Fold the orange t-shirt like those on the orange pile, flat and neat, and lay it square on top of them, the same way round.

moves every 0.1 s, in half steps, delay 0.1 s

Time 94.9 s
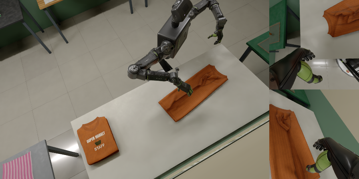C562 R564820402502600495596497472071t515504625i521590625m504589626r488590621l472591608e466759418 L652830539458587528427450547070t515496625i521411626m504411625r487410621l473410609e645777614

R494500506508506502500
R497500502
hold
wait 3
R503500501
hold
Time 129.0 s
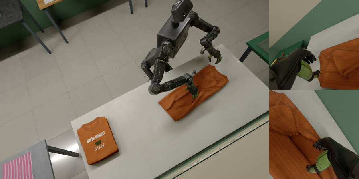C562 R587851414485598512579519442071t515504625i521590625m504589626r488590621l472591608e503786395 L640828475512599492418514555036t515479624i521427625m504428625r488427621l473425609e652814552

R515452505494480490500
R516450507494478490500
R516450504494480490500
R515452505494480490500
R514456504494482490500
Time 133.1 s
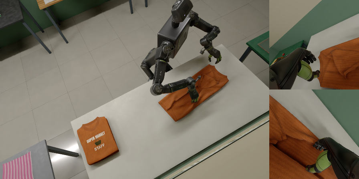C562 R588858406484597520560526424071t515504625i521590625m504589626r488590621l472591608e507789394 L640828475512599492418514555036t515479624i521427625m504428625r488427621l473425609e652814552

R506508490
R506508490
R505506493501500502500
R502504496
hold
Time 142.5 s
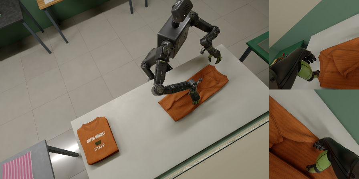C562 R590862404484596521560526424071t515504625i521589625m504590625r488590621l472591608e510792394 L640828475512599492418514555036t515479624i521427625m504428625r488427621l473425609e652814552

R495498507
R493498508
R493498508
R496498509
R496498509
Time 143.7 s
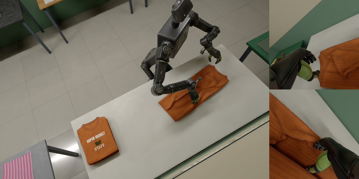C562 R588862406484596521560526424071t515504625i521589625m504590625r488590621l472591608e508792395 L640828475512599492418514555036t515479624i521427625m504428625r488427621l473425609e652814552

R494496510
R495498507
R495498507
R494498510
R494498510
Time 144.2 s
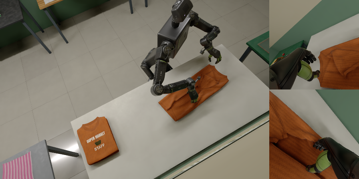C562 R587862408484596521560526424071t515504625i521589625m504590625r488590621l472591608e508792395 L640828475512599492418514555036t515479624i521427625m504428625r488427621l473425609e652814552

R494498510
R495498507
R495498507
R494498510
R494496510
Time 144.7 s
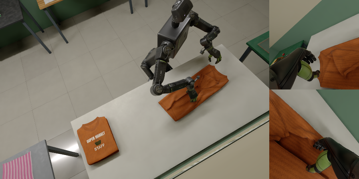C562 R586862410484596521560526424071t515504625i521589625m504590625r488590621l472591608e507792395 L640828475512599492418514555036t515479624i521427625m504428625r488427621l473425609e652814552

R494496510
R495498507
R495498507
R495498507
R497498506
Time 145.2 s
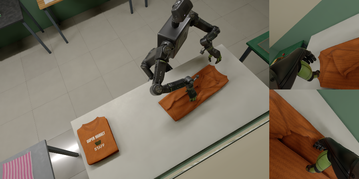C562 R585862412484596521560526424071t515504625i521589625m504590625r488590621l472591608e506792395 L640828475512599492418514555036t515479624i521427625m504428625r488427621l473425609e652814552

hold
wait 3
R499496503499500498500
hold
R499498503
hold
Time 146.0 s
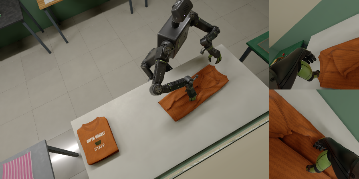C562 R584862412484597521560526424071t515504625i521589625m504590625r488590621l472591608e506791395 L640828475512599492418514555036t515479624i521427625m504428625r488427621l473425609e652814552

hold
hold
R501474502497496499500t500505500i500494500m500494500r500494500l500495501 L500500504500496500500t500503500i500497500m500497500r500497500l500497500
R502450503495492496500t500511500i500488500m500488500r500488500l500488501 L502500508500492500500
R505444504494488494500t500511500i500488500m500488500r500488500l500488500 L503502510499490503500
R508450507494486494500t500510500i500495500m500495500r500495500l500497499 L502502511499488503500
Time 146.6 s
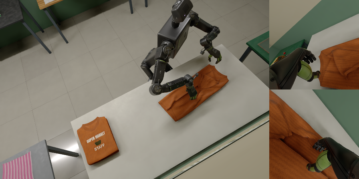C562 R585856412485597518563523426055t515511625i521580625m504581626r488581622l473582610e505790395 L640828475512599493416514552041t515481624i521425625m504425625r488425621l473423609e652814551

R516458507494482494500t500503500i500497500m500496500r500496500l500498500 L503504510501488502500e507490496
R520466507497478495500t500502500r500498500l500499500 L503504510501488502500e517472497
R530468508497474495500i500498500m500498500 L503506510501486502500e524460498
R539470512499474494500t500508498i500495499m500497499 L503508510499486503500e524454498
R549470518498472492500t500501500i500499500m500499500 L503508510499484503500e522456494
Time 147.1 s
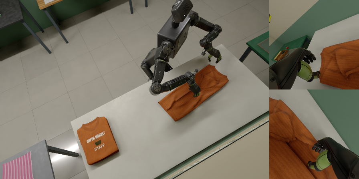C562 R592845414488599511579516441042t515518624i521574625m504575625r488576622l473578609e507787394 L641830478510599495409512540042t515481624i521425625m504425625r488424621l473422609e656807551

R558470520496470493500i500501500 L503508512502484503500e519458493
R566472522496468493500m500501500 L503512512502484503500e516460491
R571474523498468492500t500499500e559508494 L504514511500482504500e514464492
R578476527498466492500 L504514511499482503500e508472491
R583478531497466490500 L503512512501482502500e507474489
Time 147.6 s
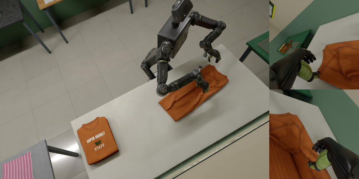C562 R608839418492600506593510464042t515518625i521575625m504575625r488576622l473578609e517789392 L642833480508600496404509526042t515481624i521425625m504425625r488424621l473422609e659799549

R584482532497466490500 L502516511502482503500e506476487
R584486532498466492500 L502518511502482503500e505480488
R579488533495466491500 L501518509500482504500e504482491
R575492533495466491500 L501518509499482503500e500486488
R570498533499466494500 L501518509501482502500e500492488
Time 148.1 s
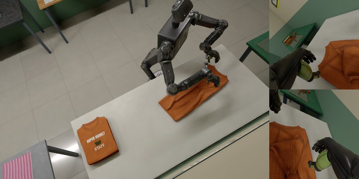C562 R631835426498600500600502496042t515518624i521575625m504575625r488576622l473578609e536792393 L643838482506600498401506509042t515481624i521425625m504425625r488424621l473422609e661793546

R567502533501466497500 L501518509502482503500e500492488
R566506534499466498500 L501518506500482504500e498496489
R567510535499466498500 L500518507499482503500e497500490
R564514535500466500500 L500520507501482502500e497504490
R561518534500468500500 L500520507501484502500e497502490
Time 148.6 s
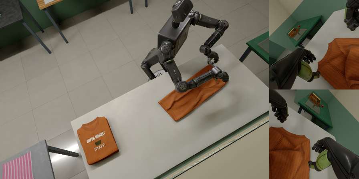C562 R651837436500600500595500531042t515518624i521575625m504575625r488576622l473578609e558794400 L643845484504600500401504491042t515481624i521425625m504425625r488424621l473422609e661792543

R556522532500470500500 L499520505499484503500e497506495
R550520531501472497500 L499518505499484503500e497508495
R544522528501472497500 L499520505499486503500e497506495
R536524526500474500500 L498520504499488503500e497504495
R531526521500478500500 L498520504499488503500e497502495
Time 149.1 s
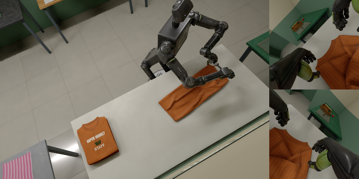C562 R665844443500600500584500554042t515518624i521575625m504575625r488576622l473578609e573796410 L643851485502600500403502477042t515481624i521425625m504425625r488424621l473422609e660793542

R524530518499480498500 L498520504501488502500e498500492
R518538515499484498500 L499518503501490502500e498500492
R514540513500488500500 L498514501499490503500e499498494
R507526508500494500500 L498506501e501496497
hold
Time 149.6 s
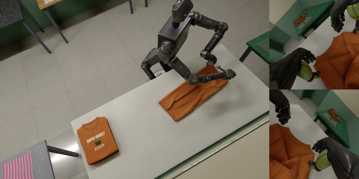C562 R670853447500600500576500565042t515518624i521575625m504575625r488576622l473578609e579800418 L643855486500600500405500468042t515481624i521425625m504425625r488424621l473422609e659793540

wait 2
L498498501
hold
R497498499
L497498499
hold
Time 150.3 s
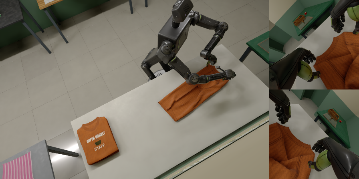C562 R670853447500600500576500565042t515518624i521575625m504575625r488576622l473578609e579800418 L643855486500600500405500468042t515481624i521425625m504425625r488424621l473422609e659793540

hold
hold
R497508499 L497508502
R496518498 L494518501e499494491
R495524496 L493526500e498490485
R496526493 L494526497e495502487
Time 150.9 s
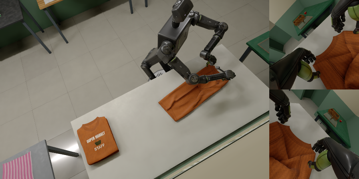C562 R670856446500600500576500565042t515518624i521575625m504575625r488576622l473578609e579801418 L643857486500600500405500468042t515481624i521425625m504425625r488424621l473422609e659793539

R495526496500498500500 L495526499e493512492
R496520498 L496522500
R497508499
L498502501
hold
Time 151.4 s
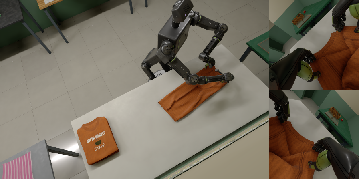C562 R669862445500600500576500565042t515518624i521575625m504575625r488576622l473578609e579804420 L642864485500600500405500468042t515481624i521425625m504425625r488424621l473422609e658794537

hold
R498498501
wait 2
R497500502 L498500501
R497502502 L498502501
R498504501 L498504501
R498504501 L498504501
R498504501 L498506501
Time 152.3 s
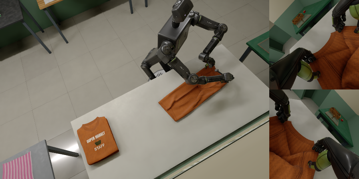C562 R669863445500600500576500565042t515518624i521575625m504575625r488576622l473578609e579804420 L642864485500600500405500468042t515481624i521425625m504425625r488424621l473422609e658795537

R498506501 L498506501
R498506501 L498504501
R498504501 L498504501
R498504501 L498504501
R497504502 L498504501
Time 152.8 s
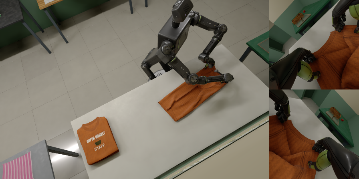C562 R670865445500600500576500565043t515518624i521575625m504575625r488576621l473578609e579805421 L642866485500600500405500468041t515481624i521425625m504425625r488424621l473422609e658796537

L498504501
R497504499t500501500 L498504501
L498504501m500499500
Rm500501501
R497506502
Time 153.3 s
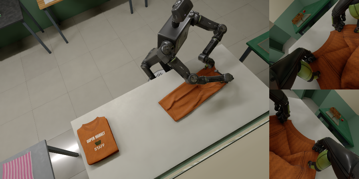C562 R670865445501600500576500565043t515518624i521575625m504575625r488576621l473578609e579805421 L642867485500600500405500468042t515481624i521424625m504425625r488424621l473422609e657796537

Lt499501500
L498504501
Rt501502500
hold
Li500501500
Lt500501501
hold
Rr499500501 Lm500499501
Rm500502501 Lt500502500i501500500
Rt501502500
Rt501506500i500496500m500496501r500495500l500495500 Lt500495500i500505500m500504501r500505500l500504500
R495504499i500495500m500495500r501494499 Lm500505500
R494506497t500505500m500495500r501494499l500495500 L496504500i500505500m500505500r500505500l500504500
R491506496t500505500i500495500m500494500r500494500l500495500 L493504500t500494500i500505500m500505500r500505500l500504500
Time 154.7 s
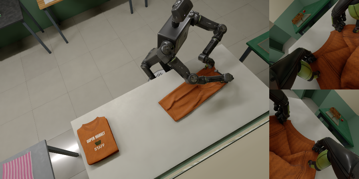C562 R670865445501600500576500565036t515521625i521572625m504572626r487571622l472574609e579805421 L642867485500600500405500468036t515479625i521428625m504428625r488428621l473425609e657796537

R491504496i500495500m500495500l500495500 L491504501t500494500i500505500m500505500r500505500l500504500
R490506494t500505500i500495500m500495500r500495500l500495500 L491504501t501494500i500506500m500505500r500505500l500504500
Rt500505500i500495500m500495500r500494500l500495500 L491504501502500499500t500494499i500506500m500505500r500505500l500505500
R491506496t500505500i500495500m500495500r500494500l500495500 L493504500t500494499i500506499m500505500r500505500l500505500
R490506494t500506500i500495500m500495500r500495500l500495500 L493504500t500494500i500506500m500505500r500505500l500505500
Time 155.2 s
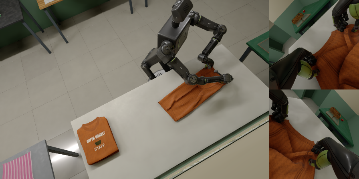C562 R668865444501600500576500565025t515526625i521565625m504566625r487563622l472567609e578805420 L640867484500600500405500468023t515473625i521436626m504435625r488435622l473432609e657797536

R490506494t500506500i500495500m500494500r500494500l500495500 L493504500i500505500m500505500r500505500l500505500
R493506495t500506500i500495500m500494500r500494500l500495500 L491504501t500495500i500505500m500505500r500505500l500506500
R492506493t500507500i500494500m500494500r500494500l500495500 L491504501t500494500i500506500m500505500r500505500l500506500
R490506494t500508499i500494500m500493499r500494499l500495500 L491504501t500494500i500506500m500505500r500506500l500506500
R490506494t500509499i500494500m500499499r500494499l501495500 L490506499t500494500i500507500m500505500r500506500l500506500
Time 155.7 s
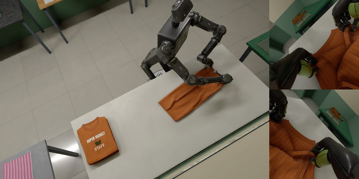C562 R667865443501600500576500565013t515531625i521558626m504560626r487555622l472559609e576806419 L639867484500600500405500468010t515467625i521443626m504441626r487442622l472440609e656798535

R492506493t500508499i500494500r500494500l501495500 L490506499t500492499i500508498m500506499r500506500l500506500
Rt500503499i500493499l500495500 Lt500496499i499509498m500504499r500506499l500506500
R495506499t500506498i500495498m500497499r501499500 L494504501t501485495i499510497m500505498r500506499l500505500
Rt501519494i499490496m501493498r501499499 Lt502473489i498516494m501508496
Rt503530487i498486493m501490496 Lt503464483i497520491m501510495
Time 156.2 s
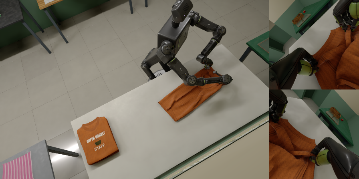C562 R666865442501600500576500565006t515535625i522551626m504560626r487549622l472551609e575806418 L638867483501600500405501468004t516464625i522447626m504444626r487450622l472449610e656798534

Rt504535484i498484492m501490496l501499500 L497504502t503466484i497520491
Ri498483492m500491496r500499500
hold
Rl500499500
L498506504
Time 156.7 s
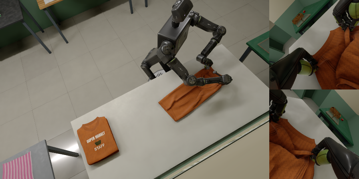C562 R666865442500600500576500565000t515539624i521552626m504556625r488548622l473550609e575806418 L638867483500600500405501469000t516461625i521446627m504446625r487452622l472451610e656798534

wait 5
R495494499 L497494502
R494484497 L494484501
R493472495 L492474498
R490464494500502500500m501493497 L489466497
R487460494 L488462495e505470485
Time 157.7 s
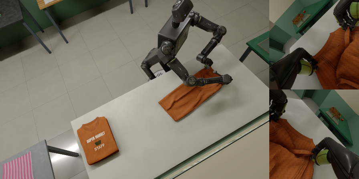C562 R665862441500600500576500565000t516539624i521552626m504555624r488548622l472549609e574805416 L637864483500600500405500468000t516461625i521446627m504446625r487452622l472451610e656797534

R487460494501500502500 L487460494e506458478
R487458494 L486458492e501464478
R485456490 L486456492e502460480
R485456490 L486456492e500454477
R483458491 L483458491e499448475
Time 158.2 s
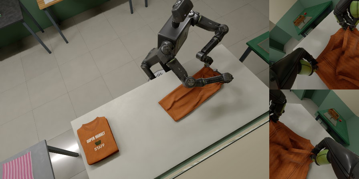C562 R662851439500600500576500565000t516539624i521552626m504556625r488548622l472549609e571800411 L634853481500600500405500468000t516461625i521446627m504446625r487452622l472451610e657788528

R485456490 L482460492e498446476
R482460489500502500500 L483462491e492450474
R483464491 L483464491e490452476
R486468492 L486468492e491450477
R487472494 L487472494e491458484
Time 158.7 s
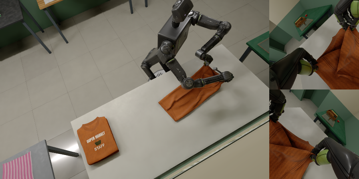C562 R658841436500600500576500564000t516539624i521552626m504556625r488548622l472549609e567796406 L630843478500600500405500468000t516461625i521446627m504446625r487452622l472451610e655774522

R488476495 L488476495e494468490
R494484497 L494486497
L497496502
hold
hold
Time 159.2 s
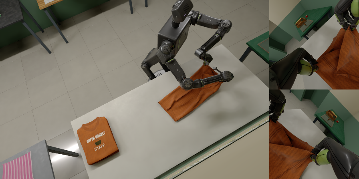C562 R656837434500600500576500565000t516539624i521552626m504556625r488548622l472549609e565794404 L627838476500600500405500468000t516461625i521446627m504446625r487452622l472451610e653768518

hold
hold
R500498504
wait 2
R498496504
hold
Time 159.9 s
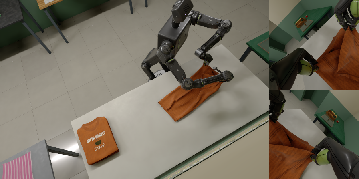C562 R656837434500600500576500565000t516539624i521552626m504556625r488548622l472549609e565794404 L627838476500600500405500468000t516461625i521446627m504446625r487452622l472451610e653768519

hold
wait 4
R495488499 L495488499e493478492
R488478495 L490478494e488458486
R483468491 L485470490e488462486
R482464489 L482466489e485462486
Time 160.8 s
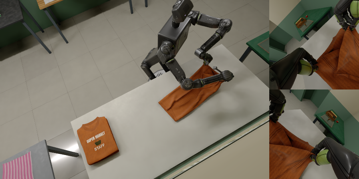C562 R654834434499600500576500565000t516539624i521552626m504556625r488548622l472549609e564793403 L626836475500600500405500468000t516461625i521446627m504446625r487452622l472451610e651762516

R479464487 L480464489e477454481
R476464486 L478462485e475452480
R473460486 L475460485e482474485
R472460484 L474460483e484490484
R471462482 L471464482
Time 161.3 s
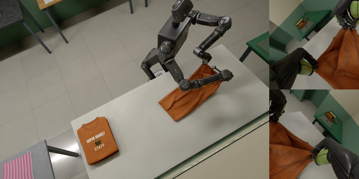C562 R648824429500600500576500565000t516539624i521552626m504556625r488548622l472549609e558788399 L620826471500600500405500468000t516461625i521446627m504446625r487452622l472451610e646753511

R471462482 L471464482
R471466482 L471466482500502500500
R471468482 L471468482
R472470484 L471470482500500500500
R472474484 L472474484
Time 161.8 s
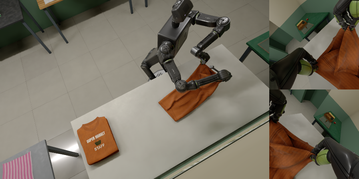C562 R640815424500600500576500565000t516539624i521552626m504556625r488548622l472549609e551785395 L612817465500600500405500469000t516461625i521446627m504446625r487452622l472451610e640749506

R476478486 L476480486
R480482489 L481484490
R488488495 L488488495
hold
hold
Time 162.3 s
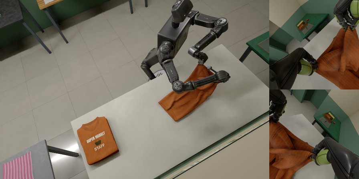C562 R635811420500600500576500565000t516539624i521552626m504556625r488548622l472549609e547784394 L607813461500600500405500468000t516461625i521446627m504446625r487452622l472451610e636748503

hold
hold
hold
hold
L499498505
hold
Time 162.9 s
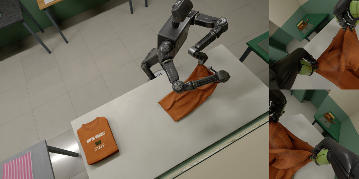C562 R635811420500600500576500565000t516539624i521552626m504556625r488548622l472549609e548784394 L607813461500600500405500468000t516461625i521446627m504446625r487452622l472451610e636748503

L500498504
hold
hold
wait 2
B499497500
B496490500
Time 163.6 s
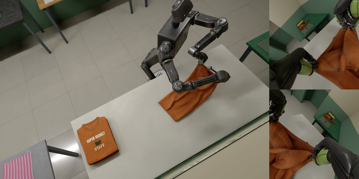C562 R635811420500600500576500565000t516539624i521552626m504556625r488548622l472549609e547784394 L607813461500600500405500469000t516461625i521446627m504446625r487452622l472451610e636748503

B492479500
B487467500
R490496494501500497500 B484458500
B481452500
B480448500
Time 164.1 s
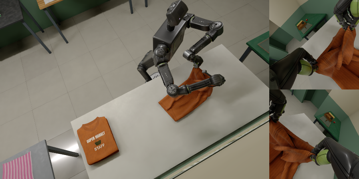C562 R619811409500600500576499565000t516539624i521552626m504556625r488548622l472549609e531784382 L591813450500600500405500469000t516461625i521446627m504446625r487452622l472451610e620748492

B479446501
B480448501
B481452500
B484458500
R501498506 B487467500
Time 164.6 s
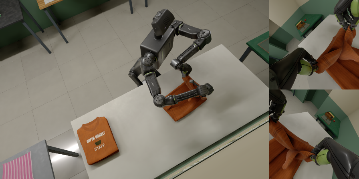C562 R596811392501600501576499565000t516539624i521552626m504556625r488548622l472549609e508784366 L567813433500600500405500468000t516461625i521446627m504446625r487452622l472451610e597748476

B491477500
B495488500
hold
hold
hold
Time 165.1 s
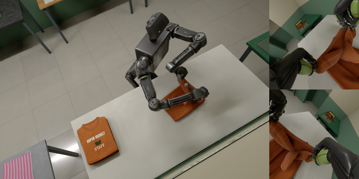C562 R591811388500600500576499565000t516539624i521552626m504556625r488548622l472549609e503784362 L562813430500600500405500468000t516461625i521446627m504446625r487452622l472451610e592748472

hold
R492498498500500500500
hold
hold
hold
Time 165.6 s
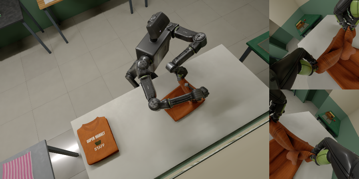C562 R590811388500600500576500565000t516539624i521552626m504556625r488548622l472549609e502784362 L562813429500600500405500468000t516461625i521446627m504446625r487452622l472451610e591748471

hold
hold
hold
hold
hold
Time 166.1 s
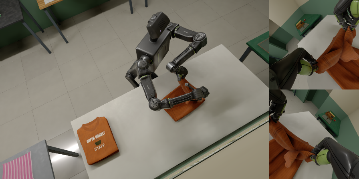C562 R590811388500600500576500565000t516539624i521552626m504556625r488548622l472549609e503784362 L562813430500600500405500468000t516461625i521446627m504446625r487452622l472451610e591748472

hold
hold
hold
hold
hold
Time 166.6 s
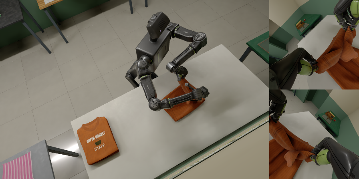C562 R590811388500600500576500565000t516539624i521552626m504556625r488548622l472549609e503784362 L562813430500600500405500468000t516461625i521446627m504446625r487452622l472451610e591748472

hold
hold
hold
hold
hold
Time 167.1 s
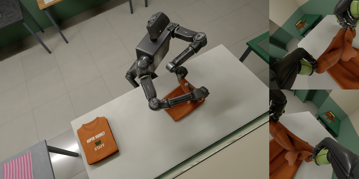C562 R590811388500600500576500565000t516539624i521552626m504556625r488548622l472549609e503784362 L562813430500600500405500468000t516461625i521446627m504446625r487452622l472451610e591748472

hold
hold
hold
hold
hold
hold
